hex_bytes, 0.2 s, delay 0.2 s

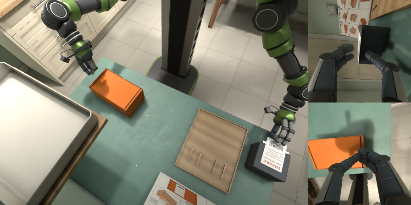R -311 573 411, -5 98 -19, -83 6 55, 0, tips 0 -4 144, 12 4 146, -12 4 146. L 474 679 113, -48 3 -88, 2 100 3, 25, tips 0 22 145, 12 -21 147, -12 -21 147. Base. Camera 753, -5 91 40, 100 5 0

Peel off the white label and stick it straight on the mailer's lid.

800800800800800800FFF8008008008008008008008008007FD7FA805800800800CB5800800800800800800800800800800800800
